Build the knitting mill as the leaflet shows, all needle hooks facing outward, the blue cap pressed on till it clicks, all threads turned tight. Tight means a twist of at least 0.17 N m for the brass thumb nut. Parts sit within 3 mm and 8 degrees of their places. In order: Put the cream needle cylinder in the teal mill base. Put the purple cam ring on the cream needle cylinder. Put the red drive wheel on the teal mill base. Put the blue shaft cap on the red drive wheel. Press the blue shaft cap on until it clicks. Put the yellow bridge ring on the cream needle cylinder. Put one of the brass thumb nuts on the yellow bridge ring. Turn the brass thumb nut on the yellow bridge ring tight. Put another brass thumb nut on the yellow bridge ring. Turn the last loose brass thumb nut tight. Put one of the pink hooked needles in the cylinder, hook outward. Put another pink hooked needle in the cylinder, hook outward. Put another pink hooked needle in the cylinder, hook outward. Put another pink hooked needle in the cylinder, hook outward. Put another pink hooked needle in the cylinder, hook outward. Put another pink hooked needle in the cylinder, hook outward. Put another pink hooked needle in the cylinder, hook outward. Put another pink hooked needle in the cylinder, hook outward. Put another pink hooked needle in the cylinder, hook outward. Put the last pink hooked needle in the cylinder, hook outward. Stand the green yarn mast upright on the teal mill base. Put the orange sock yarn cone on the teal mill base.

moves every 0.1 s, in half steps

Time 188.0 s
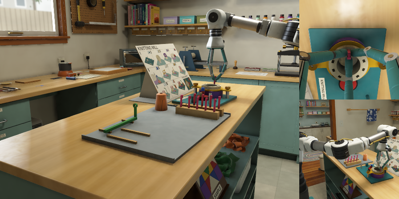C513 R585552595503600499540498408006t500490699i508505699m492504700e660498554

Rt500498500i502501500m498501500
Rt500496500i503502500m497502500
Ri504502500m496502500
Ri503502500m497502500
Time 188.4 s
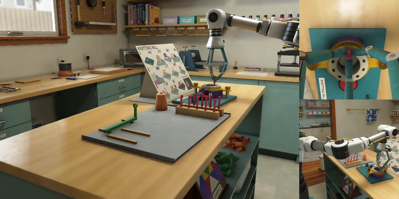C513 R585552595503600499540498408014t500486699i511506699m488506700e660498554

hold
R502494496t500499501
R499476493
R495460484
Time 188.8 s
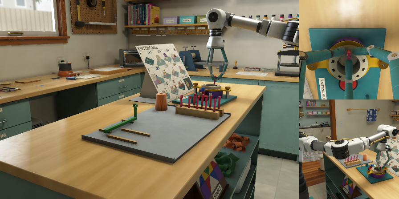C513 R585552594503600499540498408017t500485700i513507699m487507700e660498554

R476454447502498501500e491488500
R457462405502496501500e491488500
R440476372501492503500
R433486357499490502500
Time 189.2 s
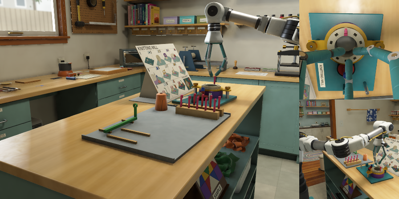C513 R580546586503600501541499409017t500485700i513507699m487507700e659496554

R431494351497488501500
R431496351497488501500
R432498349497488501500
R431498351499488502500
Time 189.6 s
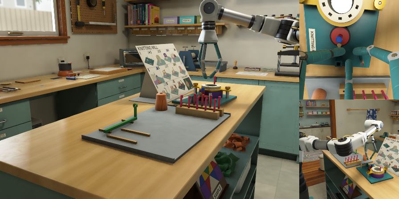C513 R567545559502600500547500412017t500485700i513507699m487507700e651496554

R431498351498488504500
R431502351498488504500e428494492
R433512357499490502500
R439522367499492502500
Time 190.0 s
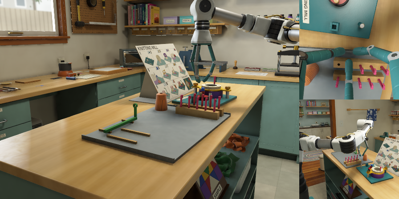C513 R555546536500600500553500415017t500485700i513507699m487507700e639495553

R455534400
R473540439
R490530472
R498516490
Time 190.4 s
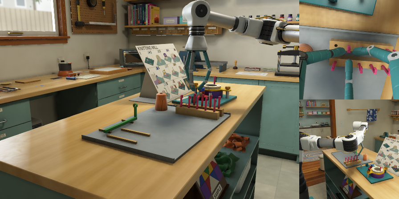C513 R549552523500600500555500416017t500485700i513507699m487507700e631497551

hold
R502500496500498500500
hold
hold
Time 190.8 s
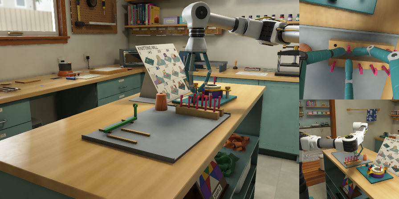C513 R549553523500600500555500417017t500485700i513507699m487507700e631497552

hold
hold
R501510498
R501522498
R500534500
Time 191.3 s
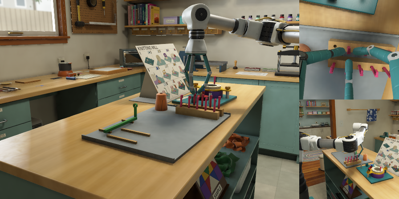C513 R549555523500600500556500417017t500485700i513507699m487507700e631498552

R500534500
R501524498
hold
hold
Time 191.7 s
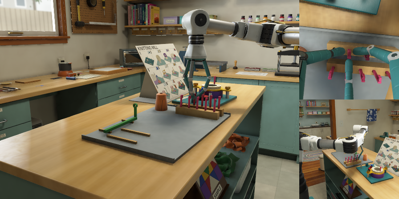C513 R549559523500600500556500417017t500485700i513507699m487507700e631500552

Rt500504500i498499500m503499500
Rt500506500i496498500m505498500
Rt500506500
Rt500506500i496498500m505497500
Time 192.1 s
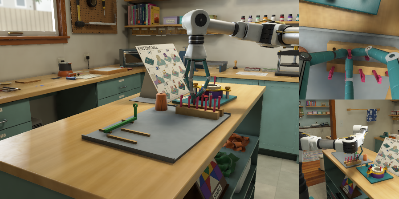C513 R549559523500600500556500417008t500490700i510506699m491506700e631500552

Rt500506500i496497500m505497500
Rt500502500i496497500
Rt500504498i496497498m504497498
Rt500508496i491495495m509494495
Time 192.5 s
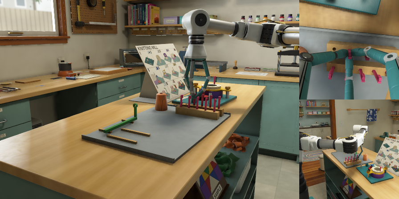C513 R549559523500600500556500417004t500492700i508505700m493504700e631500552

Rm509495495
hold
hold
R501478498
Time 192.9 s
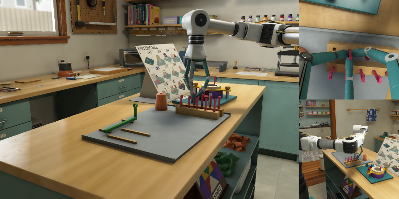C513 R549559523500600500556500417003t500493699i508505699m493504699e631500552

R503454499
R505418507500498500500
R511396522500494500500
R524396558501488498500
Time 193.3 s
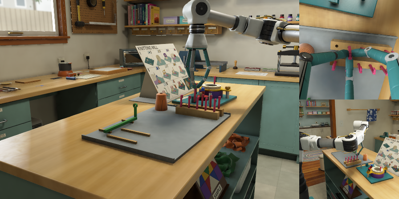C513 R549547525500600500557500418003t500494699i508505699m493505699e631496552

R538414592503482499500
R550444621504478497500
R556468635504474497500e569492511
R559486641504472497500e567498510
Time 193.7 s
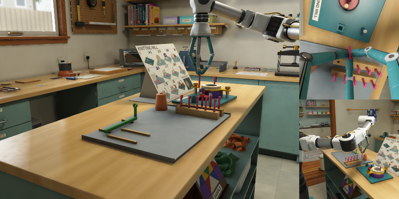C513 R557538545501600501567500426003t500494699i508505699m493505699e639493553

R560494644504470497500e566498507
R558498643504470497500
R558498643504470497500
R559498641504472497500
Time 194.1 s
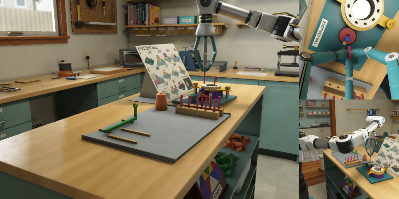C513 R567538569502600502578500438003t500494699i508505699m493505699e648493554

R559498641505474498500
R557498638505478498500
R552502629505480498500
R539514595
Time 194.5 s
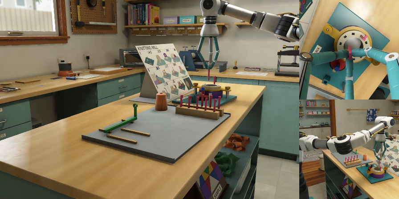C513 R576538592503600504586500448003t500494699i508505699m493505699e652493554

R523524555503492499500
R512522520
R504510505
hold
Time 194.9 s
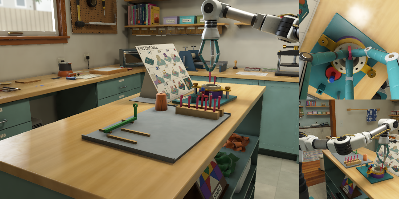C513 R578542597503600505587500450003t500494699i508505699m493505699e653494554

hold
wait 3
R501498494
hold
hold
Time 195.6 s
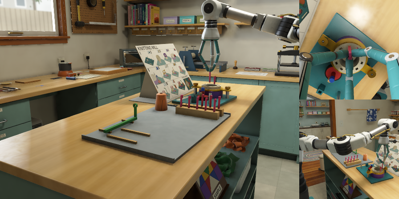C513 R578542596503600505587500450003t500494699i508505699m493505699e653494554

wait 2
R502498496
R504500497497504501500
R504504497
R503506499
R501506498
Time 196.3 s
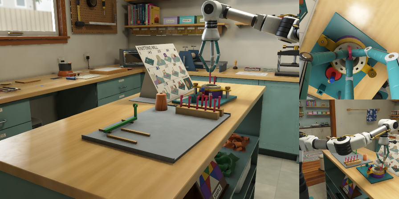C513 R578543597503600504586500449003t500494699i508505699m493505699e653494554

R500506496
R500506496
R502508496
R502508496
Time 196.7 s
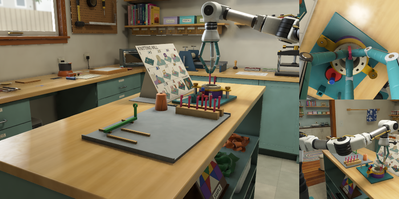C513 R578544597503600504586500449003t500494699i508505699m493505699e654495554

R502510496
R500510496
R502512496
R502512496
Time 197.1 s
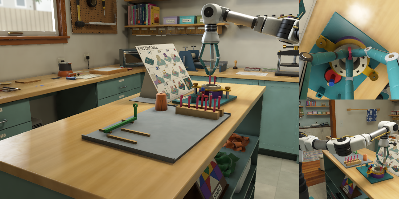C513 R578547596503600504586500449003t500494699i508505699m493505699e654496554

R502512496
R502510496
R501510498500502500500
R501510498
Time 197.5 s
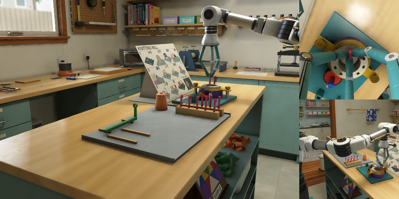C513 R578549596503600504586500449003t500494699i508505699m493505699e655496554

R501512498
R500512496
R502512496
R502508496
